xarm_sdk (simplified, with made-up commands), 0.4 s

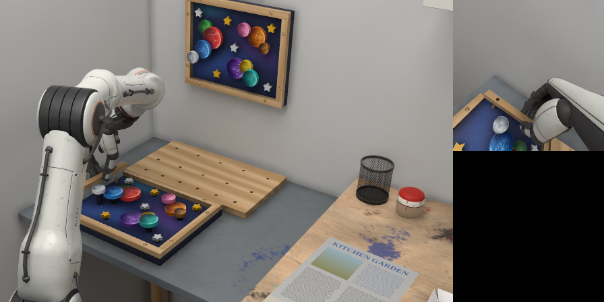R 562 348 78, -3 -1 -100, -1 100 -1, 13, tips 21 49 176, 34 83 178, 9 83 178, -14 61 79, -31 60 72. Base. Camera -470 -688 886, 75 47 -46, 55 -84 3
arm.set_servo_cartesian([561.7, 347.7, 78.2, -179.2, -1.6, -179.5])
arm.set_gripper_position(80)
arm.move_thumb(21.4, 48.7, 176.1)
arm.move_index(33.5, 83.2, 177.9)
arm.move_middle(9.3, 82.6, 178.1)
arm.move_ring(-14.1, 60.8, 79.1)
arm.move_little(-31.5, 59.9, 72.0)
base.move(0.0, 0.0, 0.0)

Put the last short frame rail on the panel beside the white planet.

arm.set_servo_cartesian([562.5, 346.9, 72.7, -179.6, -1.3, -179.6])
arm.set_gripper_position(0)
arm.move_thumb(22.6, 64.0, 170.8)
arm.move_index(32.2, 75.5, 175.1)
arm.move_middle(8.2, 74.0, 174.4)
arm.move_ring(-14.5, 60.4, 79.6)
arm.move_little(-30.7, 59.4, 72.3)
base.move(0.0, 0.1, 0.0)
